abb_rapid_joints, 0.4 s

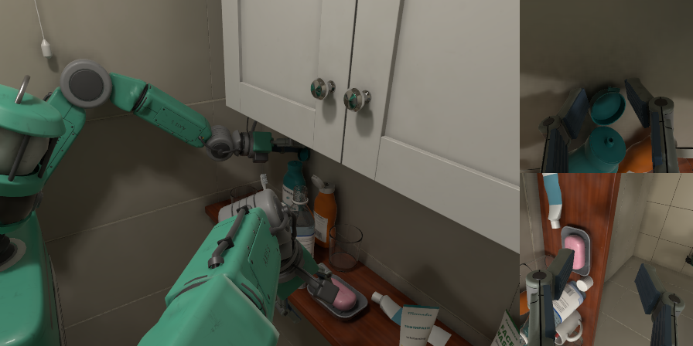R joints 158 40 43 121 -72 -57 156, 477 -244 1301, 50 5 -87, -87 4 -49, 62. L joints 145 2 8 93 159 -31 46, 746 185 1366, 95 -29 -12, -17 -79 58, 39. Torso joints 440. Camera 170 -621 1764, 44 78 -44, 87 -49 0
T_ROB_R: MoveAbsJ [158.1,40.3,43.1,121.1,-71.9,-57.2,156.1], vmax, fine, tool0;
T_ROB_R: g_MoveTo 61.8;
T_ROB_L: MoveAbsJ [145.4,2.4,8.5,93.2,159.0,-30.6,46.2], vmax, fine, tool0;
T_ROB_L: g_MoveTo 38.9;
Set_torso [439.9];

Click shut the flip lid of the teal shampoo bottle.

T_ROB_L: MoveAbsJ [148.0,1.9,8.5,95.6,159.8,-30.4,46.2], vmax, fine, tool0;
